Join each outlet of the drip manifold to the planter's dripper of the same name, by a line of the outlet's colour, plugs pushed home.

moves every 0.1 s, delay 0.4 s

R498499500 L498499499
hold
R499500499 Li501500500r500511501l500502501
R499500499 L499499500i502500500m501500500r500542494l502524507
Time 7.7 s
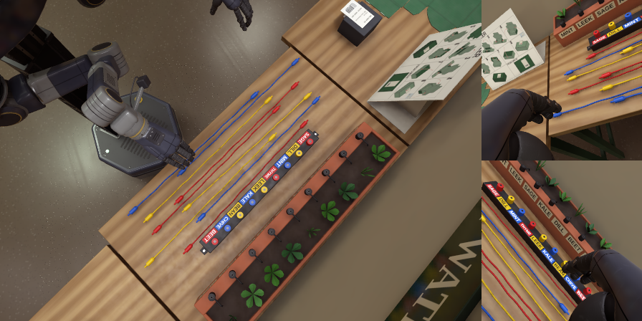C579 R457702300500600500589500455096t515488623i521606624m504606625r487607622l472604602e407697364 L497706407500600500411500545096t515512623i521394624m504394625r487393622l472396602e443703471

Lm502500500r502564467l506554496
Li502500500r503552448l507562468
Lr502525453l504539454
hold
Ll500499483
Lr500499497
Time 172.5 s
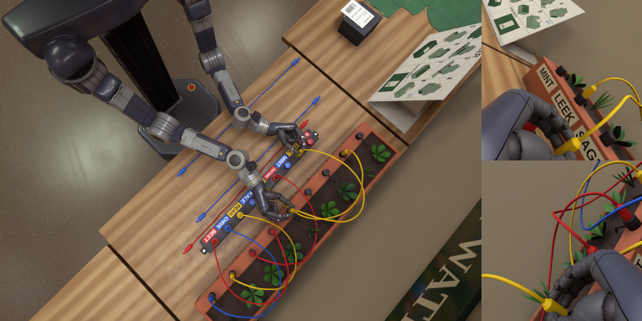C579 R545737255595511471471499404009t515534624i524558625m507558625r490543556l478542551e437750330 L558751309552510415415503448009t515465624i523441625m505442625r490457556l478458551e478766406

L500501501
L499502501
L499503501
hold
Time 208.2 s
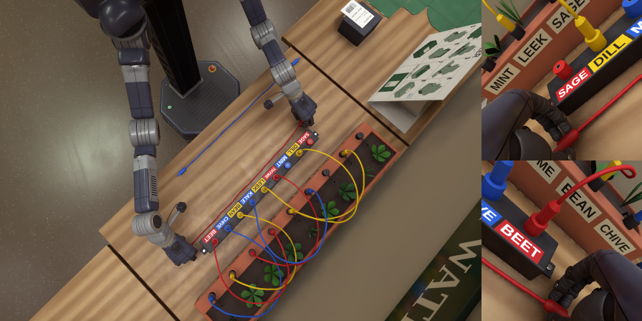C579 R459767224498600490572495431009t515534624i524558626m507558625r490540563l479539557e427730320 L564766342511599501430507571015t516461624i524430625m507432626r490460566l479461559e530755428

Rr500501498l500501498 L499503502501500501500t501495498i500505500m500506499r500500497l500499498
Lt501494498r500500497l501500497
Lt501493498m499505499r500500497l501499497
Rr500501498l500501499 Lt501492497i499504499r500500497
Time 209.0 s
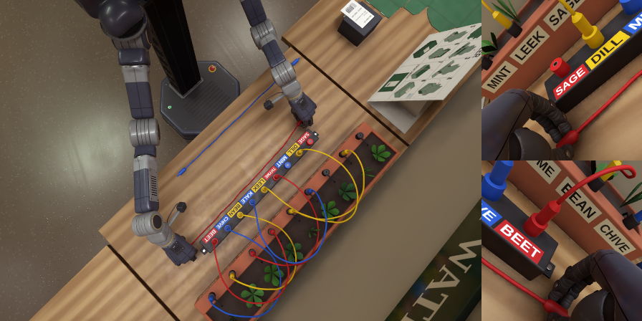C579 R459767224498600490572495431009t515534624i524557626m506558625r490541558l479541552e427730320 L563767343510599502430505571009t515457624i524431625m506434625r490460562l479460556e530755428

Lt500495498i500503499m500503499r500500499l500500499
Lt500500501i499500500m499500500r500501501l500501501
Lt500502500i500498500m500498500
Lt500503500i500497500m500497500
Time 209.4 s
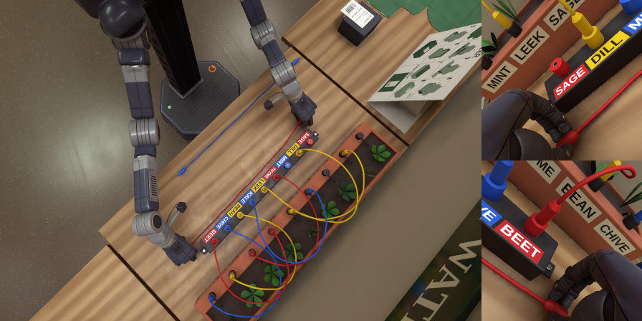C579 R459767224498600490572495431009t515534624i524557626m506558625r490542556l478542551e427730320 L563766343510599502430505571009t515456623i524431625m507434625r490459560l479459554e530755428

Lt500504500i500496500m500496500
Lt500503500
Lt500504500i500499500m500499500l500500501
Lt500509500i500503500m500502500r500500502l500500502
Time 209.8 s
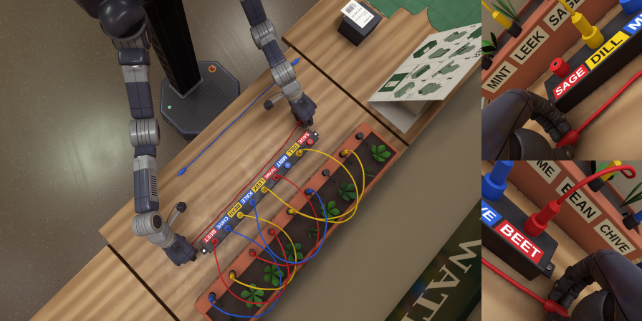C579 R459767224498600490572495431009t515534624i524557626m506558625r490543556l478542551e427730320 L563767343510600502430505571013t515458624i524429625m507432625r490460560l478460554e530755428

L500494501i500505500m500505500r500500503
L500485501t500507501i500507500m500505500r500499503l500500502
L500475501i500506500r500500502l500500502
L500468501r500500502
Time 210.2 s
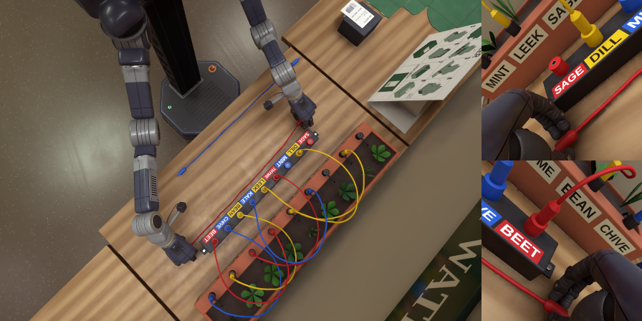C579 R459767224498600490572495431009t515534624i524557626m506558625r490543556l478542551e427730320 L563767343510600503430505571020t515464624i523427625m506430626r490460561l478460555e530755428

L500473501t500501500l500500502
L500487502r500500502
L500497502l501501501
Ll501501501
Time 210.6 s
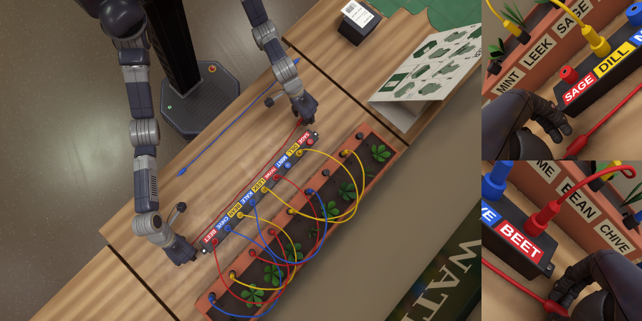C579 R459767224498600490572495431009t515534624i524557626m506558625r490543556l478542551e427731320 L563757343510600502430505571021t515471625i523434626m506435626r490460564l478460558e532752424

hold
L500502501500498500500
L501508499499495499500
L501513498499493499500
Rt503519494 L501514499499491499500
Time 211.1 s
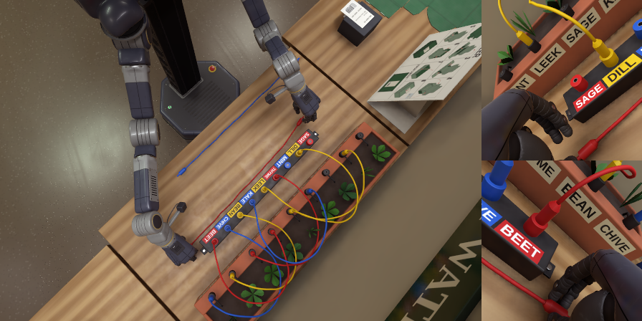C579 R459767224498600490572495431009t515534624i524557626m506558625r490543556l478542551e427731320 L563754343510600503430505571021t515471625i523435625m506435625r491460566l479461560e533750423

L501514499499492499500
L500515499500495499500
L500514500500497500500
L500513501
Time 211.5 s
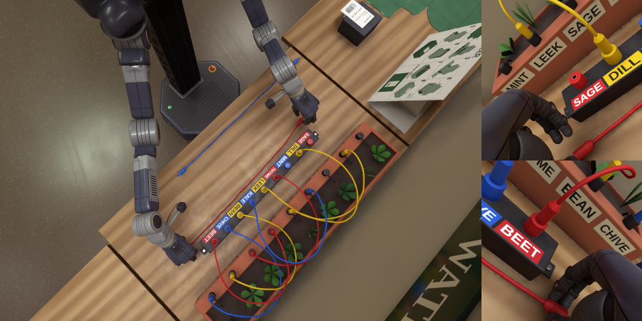C579 R459767224498600490572495431009t515534624i524557626m506558625r490543556l478542551e427731320 L564759342510599503423506563021t515471625i523435625m506435625r491460566l479461560e531752423

L500509502
L500505502
hold
L499500502
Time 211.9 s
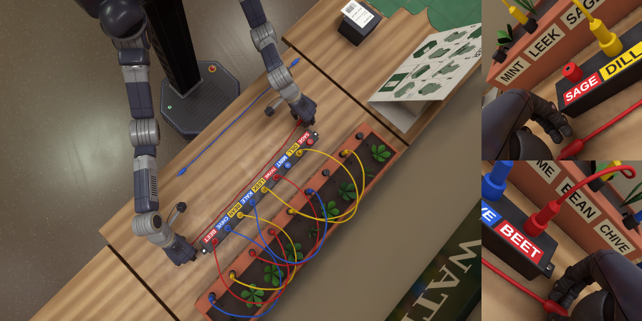C579 R459767224498600490572495431009t515533624i524557626m506558625r490543556l478542551e427730320 L564765341510599503419507559021t515471625i523435625m506435625r491460566l479461560e529753424

L498500503500500501500
L498500503501500501500
L498500502
hold
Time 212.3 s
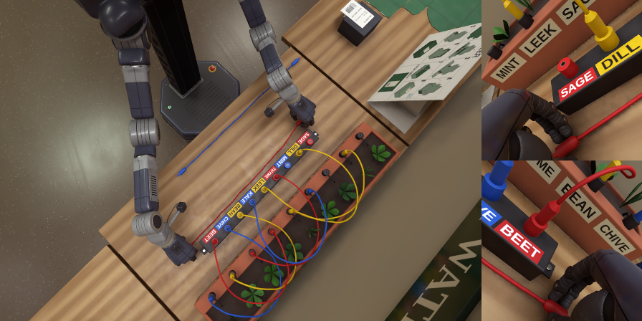C579 R459767224498600490572495431009t515534624i524557626m506558625r490543556l478542551e427730320 L564767341511599503419507559021t515471624i523435625m506435625r491460566l479461560e529754425

hold
L500500502t500496500i500504500m500505500
Lt500495500i500505500
Li500506500m500506500
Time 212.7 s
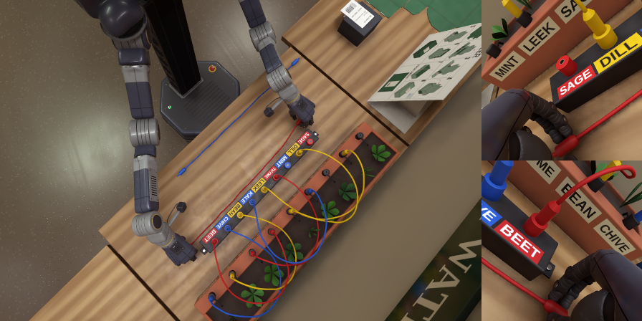C579 R459767224498600490572495431009t515534624i524557626m506558625r490543556l478542551e427730320 L563767342510599504419506559021t515471624i523435625m506435625r491460566l479461560e529754425

Lt500495500i500506500m500506500
L500500501t501500500i500501500m500506500
Lt501493498i500503499m500503498r500500499l500500499
Lt502485495i499506497m499505496r500500497l500500498
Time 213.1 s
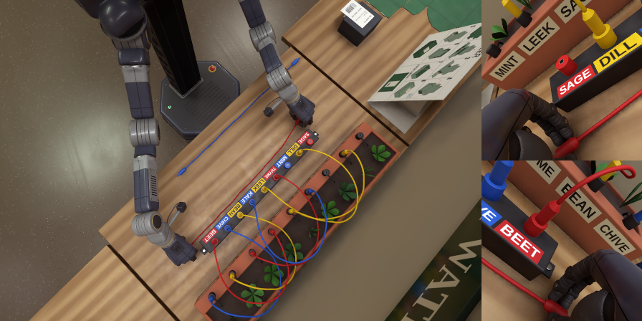C579 R459767224498600490572495431009t515534624i524557626m506558625r490543556l478542551e427730320 L563767342510599504419505559013t515467625i523439626m506440626r491460566l479461560e529754425

Lt502478492i498510496m499508495l501500497
Lr500500497
Lr499500497l501499497
hold
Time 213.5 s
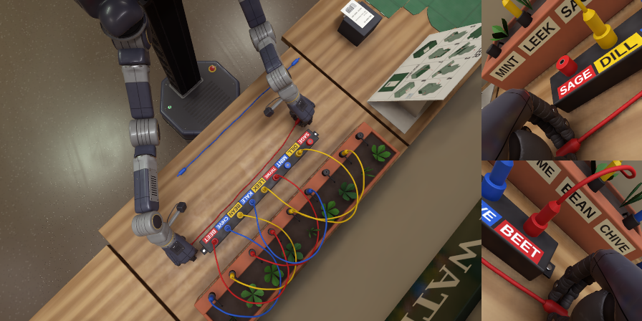C579 R459767224498600490572495431009t515534624i524557626m506558625r490543556l478542551e427730320 L563767342510599504419505559011t515467624i524441626m507442625r491460565l479461559e529754425

Lr500500497l500500498
Lr500500497l500500498
R500497502 L500498501
R501487502 L500491500r500499497l500499498
R503473503 L499481499
R506457504 L499468499499500500500
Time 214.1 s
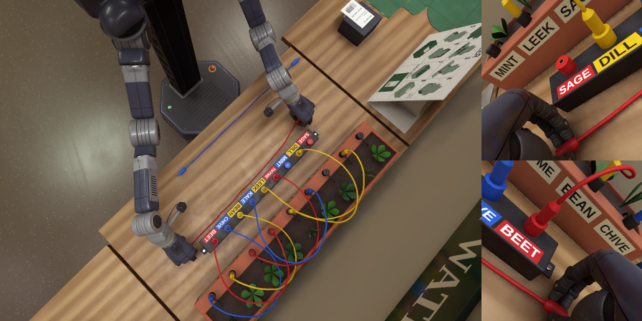C579 R459767224498600490572495431009t515534624i524557626m506558625r490543556l478542551e427730320 L563767342510599504419505559009t515466624i523441625m506442625r490460560l479460555e529754425

R508446505500502499500t503520493i497488495 L500460498497500501500r500499499l500499499
R510440505501506496500 L501456498494499502500
R511440506502510492500 L502456498491498502500
R513441507502513489500 L503456498487498503500r499499499l500499499e509487492
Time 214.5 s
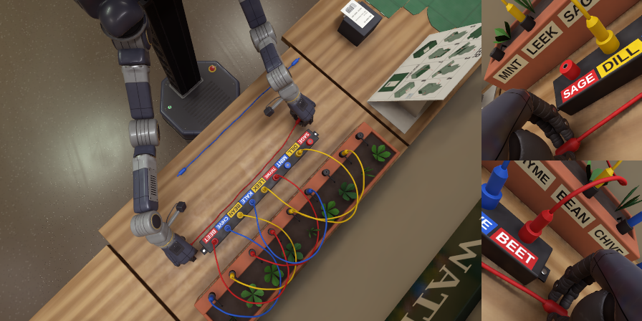C579 R460759225498600490572495431009t515534624i524557626m506558625r490543556l478542551e427728319 L563761341510599504419506559009t515465624i523441625m506442625r490459557l479460552e531751421

R516441508503516487500e506483495 L504456499484498504500e509489495
R519443509503518485500 L506456500482497506500
R523446510502518484500 L507457499482496507500
R530451512502518483500 L510458498482496508500
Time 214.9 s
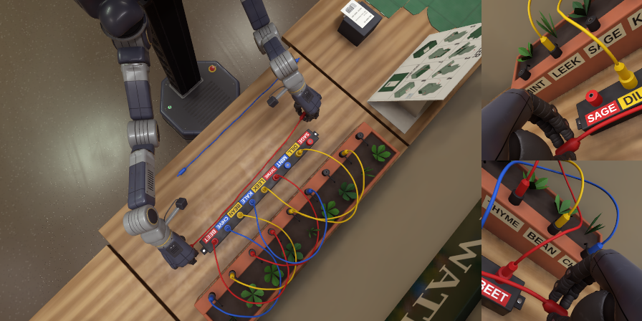C579 R465733226506599492563490423009t515533624i523557625m506558625r490543556l478542551e429720315 L563742339507600493418510557009t515465624i523441625m506442625r490458557l478459552e534745416

R537458514502517483500 L512459498483496508500
R545470517502516483500 L515460498484496509500
R550481521501515483500 L519462498484496509500
R552491525501513483500 L525467498485495509500
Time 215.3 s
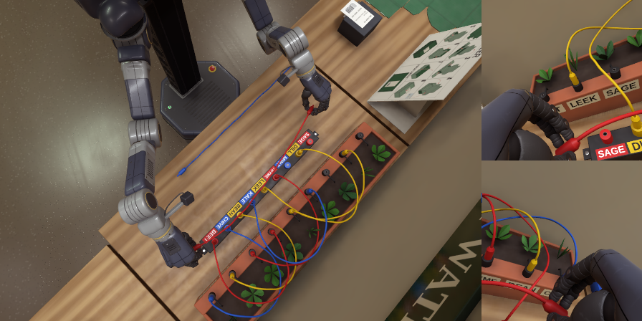C579 R475709230526596490537481409009t515533624i523557625m506558625r490543556l478542551e435714314 L566723337498594467414516549009t515465624i523441625m506442625r490458556l478458551e536740413

R552496529501512483500 L531472498485495509500
R551501532501511482500 L537480498485496509500
R550504534500510482500 L539488496486496509500
R548508536500509482500e519526525 L534501488485496509500
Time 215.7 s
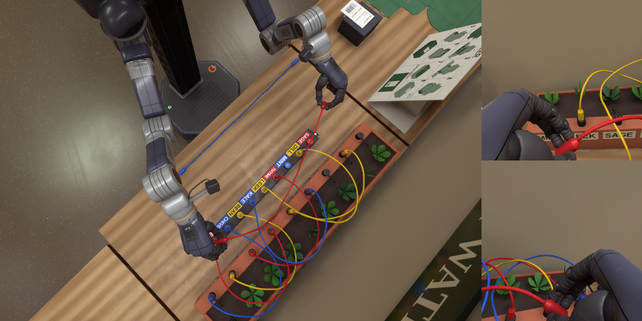C579 R497697237547586483508477403009t515533624i523557625m506558625r490543556l478542551e447718318 L573705334488582445409514540009t515465624i523441625m506442625r490458556l478458551e539733410

R546510537501507481500 L523512481485496509500
R544512537501505480500 L502524478485496508500
R544514537501503479500 L484533480484496507500
R544515538502502478500 L475537485484497507500
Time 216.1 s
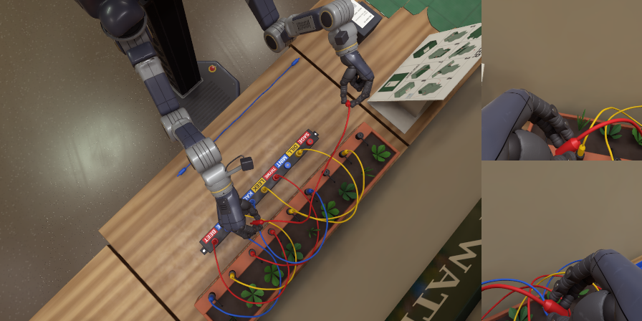C579 R521698250565571474486478403009t515533624i523557625m506557625r490543556l478542551e458729329 L589697331481566427405508531009t515465624i523441625m506442625r490458556l478458551e542730410

R543516538502500478500 L474539490483499506500
R544517536502498479500 L475541495483500504500
R545520534503496479500e505514523 L476542500483501503500
R545523532503496482500 L478541503485502503500
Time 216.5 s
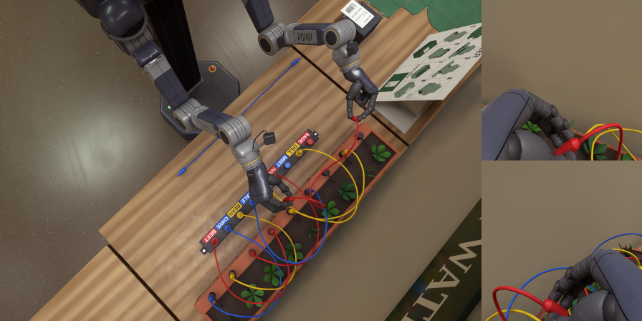C579 R542703266582548470474485405009t515533624i523557625m506557625r490543556l478542551e464741343 L588708321478545413403502525009t515465624i523441625m506442625r490458556l478458551e531743413

R542528527503496487500 L481542503489502502500
R534538517502497492500 L485542503493502500500
R523546508501498495500 L489540502496501500500
R511542503 L493532501
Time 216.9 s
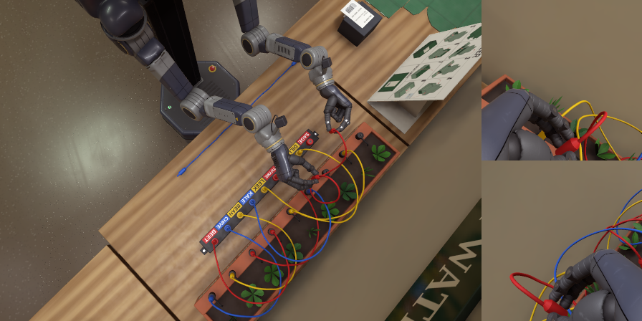C579 R563710281594521474474497403009t515533624i523557625m506557625r490543556l478542551e467747354 L578726319475520405403501525009t515465624i523441625m506442625r490458556l478458551e518759425

R503531501 L496523501
R499515500 L498511501
hold
L499499500
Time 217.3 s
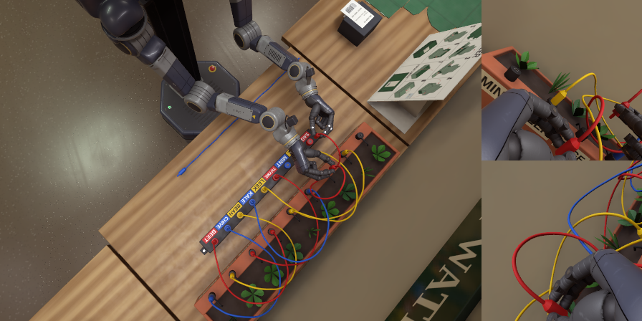C579 R577728288597511479478502402009t515533624i523557625m506557625r490543556l478542551e469750360 L572743320473511404404502527009t515465624i523441625m506442625r490458556l478458551e513764435

hold
Rt502520493i498489496m500492497
hold
R498499500 L498498500
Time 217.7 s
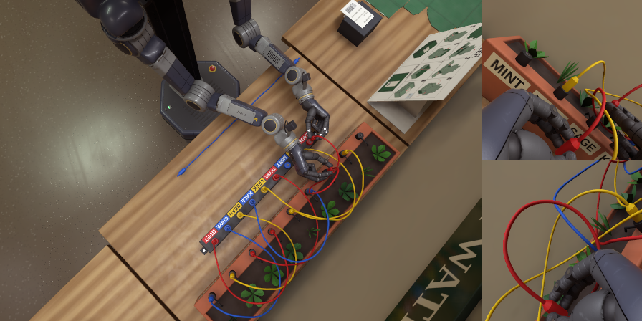C579 R577734288597511478478502402009t515533624i523557625m506557625r490543556l478542551e468750361 L572748320473511404404502527009t515465624i523441625m506442625r490458556l478458551e513765436

R497499499
L498498500
Lt501481493r500499500
hold
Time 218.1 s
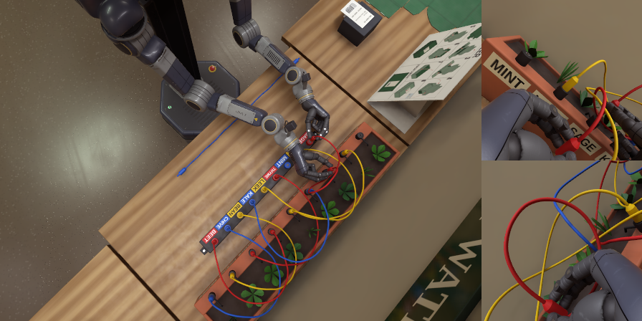C579 R577734288597511478478502402009t515534624i523557626m506558625r490543556l478542551e468750361 L572748320473511404404502527009t515465624i523441625m506442625r490458556l478458551e513765436

hold
R499502501 L500502500
R499504501 L501504500499500499500
R499504501 L500504501
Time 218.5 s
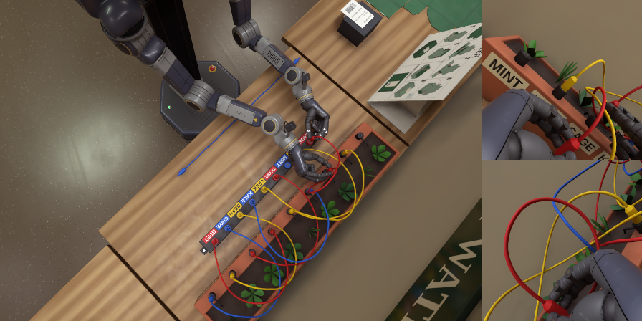C579 R577734287597511478478502402009t515534624i523557626m506558625r490543556l478542551e468750361 L571748320473511404404502527009t514465624i523441625m506442625r490457556l478458551e513765436

R499503501 L499504501
R498503501 L499503501
R498503501 L499503501
R499502500 L499503501
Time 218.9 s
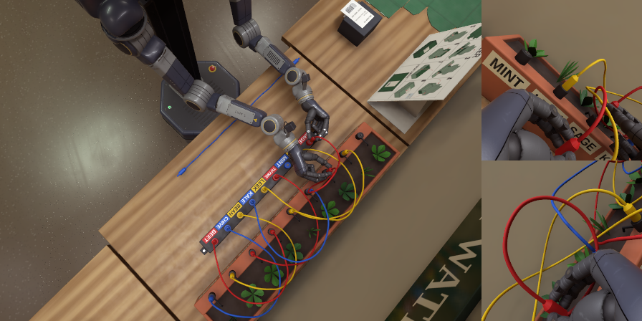C579 R577735287597511478478502402009t515534624i523557626m506558625r490543556l478542551e468751361 L572749320473510404404503527009t514465624i523441625m506442625r490457556l478458551e514765436

R499502500 L499503500
hold
hold
hold
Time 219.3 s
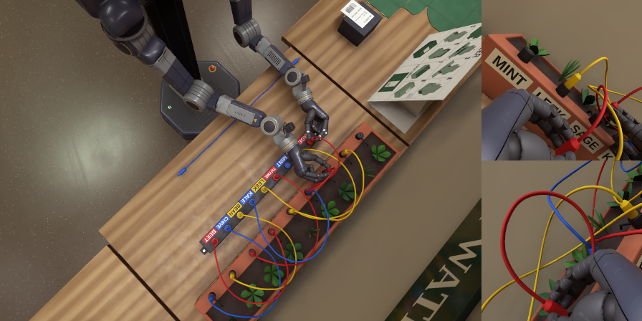C579 R577737287597511478478502402009t515534624i523557626m506558625r490543556l478542551e467751361 L572751320473510404404503527009t514465624i523441625m506442625r490457556l478458551e514765437

R500501501m499491495
R500502501t502523491i498488495m499489494 L499502501t501477491i499512496m499510496
R500504500499500501500i498487495 L499505501500500499500
R500507500498500501500 L499507501500500498500
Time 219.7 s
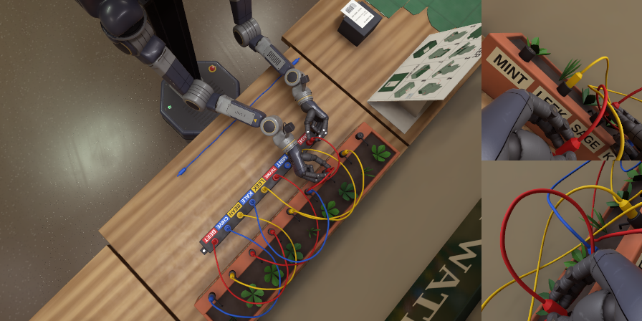C579 R577737287597511478478502402009t515534624i523558626m506558626r490543556l478542551e467751361 L572751320473510404404503527009t515466624i523441625m506442625r490457556l478458551e514765437

R499510500498500501500t502524491 L499510500500500498500m500510495
R499511500 L499511500500500498500
R500509500 L499509500
R500508500500500501500
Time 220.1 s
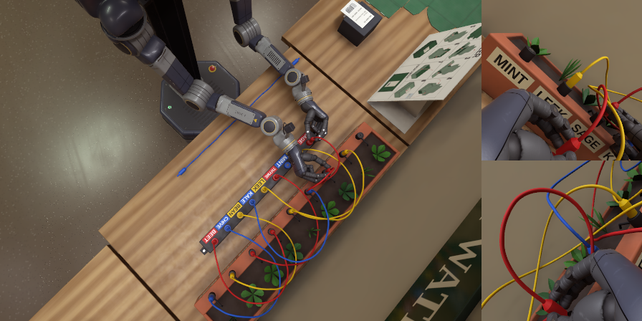C579 R577738287597511478478500402009t515534624i524557625m506557625r490543556l478542551e467751361 L571751320474510404404505527009t515465624i525441625m506442625r490457556l478458551e514765438

hold
hold
R500503501t500512496i498493498m500495498 L499504500t499488496i498507498m499505498
R500500501501500502500t499500500i500499500m500500501 L499500500503501500500t499500500i500501500m500500501
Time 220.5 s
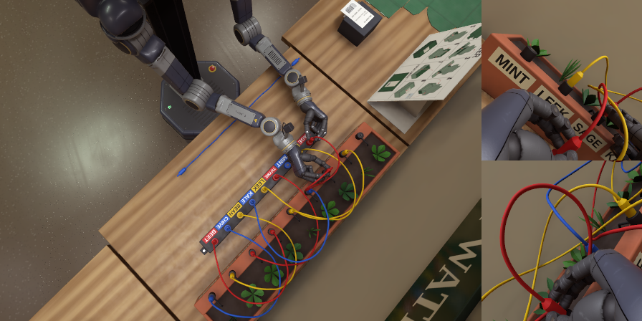C579 R576739287597510478478499402008t516534624i524558626m506557625r490543556l478542551e467751361 L571753321474509404404507527009t517465624i525441626m507442625r490457556l478458551e515765438

R500497500500498506500t500498500i500501500m500502500 L499497500505500500500t500501500i500499500m500498500
R500494499500496511500t500497500i500502500m500503500 L498494499508499499500t500503500i500497500m500497500
R501491499500493515500t500497499i500504499m500504499 L497491498513499498500t500503499i500496499m500496499
R501488499500491519500t500497500i500506500m500505500r500499502l500499501 L498489498516498498500t500503500i500496500m500496500
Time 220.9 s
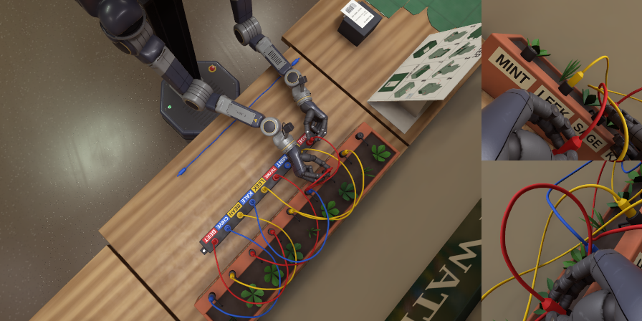C579 R576739287597510478478498402009t517534624i524558626m507558625r490543556l478542551e467751361 L572753321474510404404507527009t517465624i525440626m506442625r490457556l478458551e515765438

R501488499500489523500t499497500r501497503l501498505e504478470 L499489498518496498500t500502500i500497500m500497500
R503489499501487526500t499499500i500502500r500498506l500498503 L499490498521496497500t499501500i499499500m500498500r500500503l500500503
R504491499501486528500r500499504l501498505 L499491498522496496500r500501504l501502505
R504493500500486528500t499501500l500500503 L499493499523496497500t498500500r500502507l501503506
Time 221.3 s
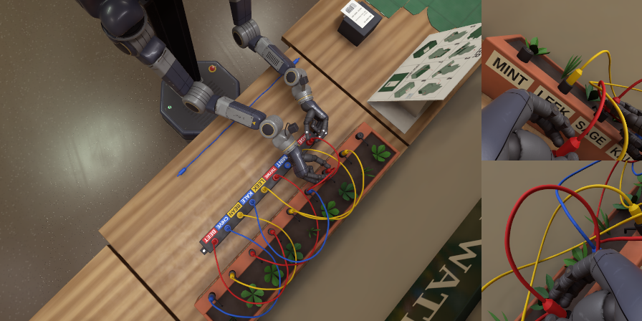C579 R577737287595528485486496401016t516530624i524561626m507561625r490543556l478542551e467748355 L571751320475525406404505527016t517469624i525437625m506438625r490457556l478458551e512764433

R502494500500488525500r500501504 L499495499520497497500l500502503
R501495500500491518500l500500502 L499497500514498498500r500500503l500500502
R500497501500494511500t500505500i499494500m500495500r500500504l501499503 L499499501509498499500t500496500i499505500m500505500r500501504l501500503
L499499501r500501503
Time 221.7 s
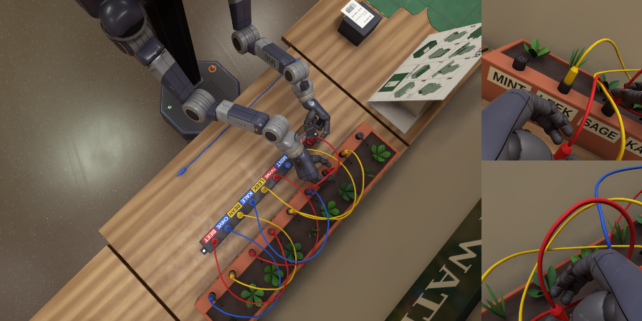C579 R578735287577563503507496400021t516529624i524564626m506564625r490540561l478540556e473733343 L571748319482554418402501522020t516470624i524435625m506436625r490458559l478459554e513758422

Rt500505500i500494500m500495500 Lt500496500i500505500m500505500
R499500501t500499500i500494500m500495500 Lt500496500i500505500m500505500
Rt500499500i500494500m500495500 Li500505500m500505500
Ri500494500m500499500 Lt500501500i500506500m499500500
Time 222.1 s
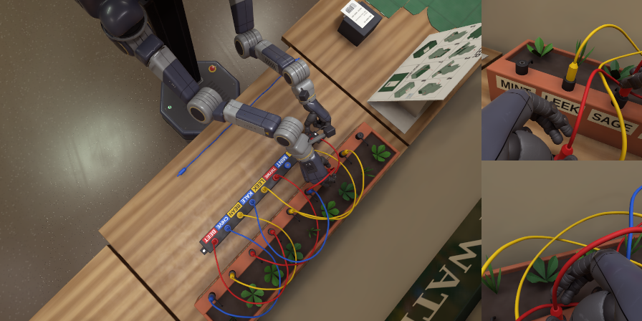C579 R578734287559580512520500402016t515531624i524562626m506562625r490541565l478539559e477723341 L571748319487569429402500518016t515469624i524438626m507438625r490459565l479460558e515754417

Rt500508498i499496499m500498499 Li500506500m500499499
Rt502525491i498491495m499491495r500500497l500500498 Lt500493498i499504499m500504498
Rt504537482i496485491m499484491 Lt502476491i497510495m499513494r500500498l500500498
Rt505538479i496482490m498482489r500500497l501500497 Lt503470488i497512493m499515493r500500497
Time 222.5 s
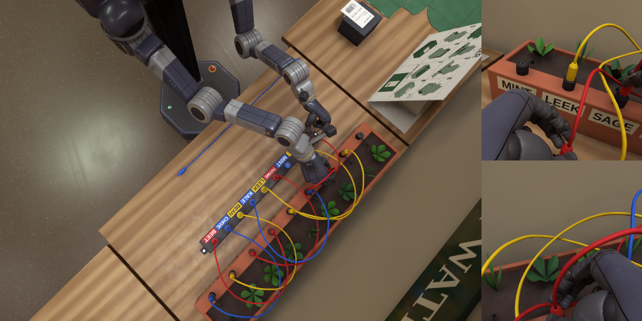C579 R578734287559580512520500402009t515531625i524554626m507557626r490541566l479539560e477723341 L571748319487569429402500518008t515466625i524444626m507442626r490460566l479461560e515754417

R500501501t505538480m497480489r500500497l501501497 L499501500t503469486i497514493m499515493l501500497
R500504501t505541476i495480490m494479488r500500497 L499505500t504469485i497514493m499516492r500500497
R500508501t506542475i496478489m496478487r500500497l500500498 L499508500t504467484i496515493m498518491r500500497l501500498
R500512502m497477487r500500497l500500498 L498511500t504464480i495517491m498520489l500500498
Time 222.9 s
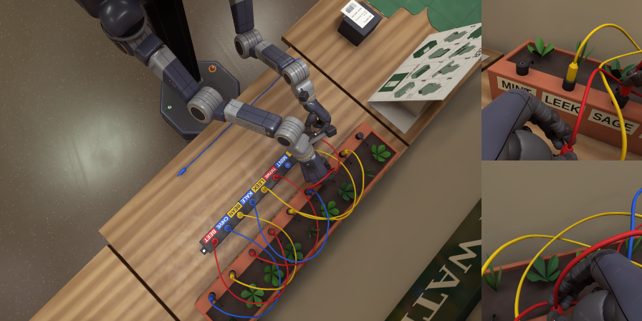C579 R578734287559580512520500402004t516536623i523552624m510557625r490541564l479539558e477723341 L571748319487569429402500518004t515465624i523447625m506443625r490460565l479461559e515754417

R500515503l500500498 L497515499t505461477i494520490m499523487r500500497l500500498
R500518504m497476486r500501497l500501498 L496518499t504459475i493521489m497524486l500500498
R499521504 L495521500r500499497l500499498
R498520504 L495523502m497525486l500499498
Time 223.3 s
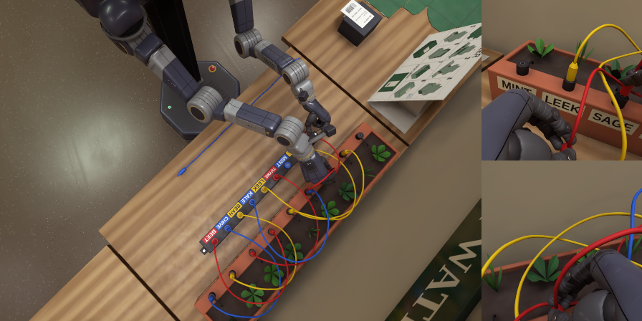C579 R578734287560579511520499402002t516537623i524551625m507557625r490540560l479540555e477723341 L571748319487568428402501518003t517462623i525447625m507443626r490460562l479461556e515755418

R497523503t506541475m497475486r500501498l500501498 L496522503
R497524501 L498524502504501502500i494523489m498526485r500499498l500499498
R498525500 L500524501
R500525499 L501524499
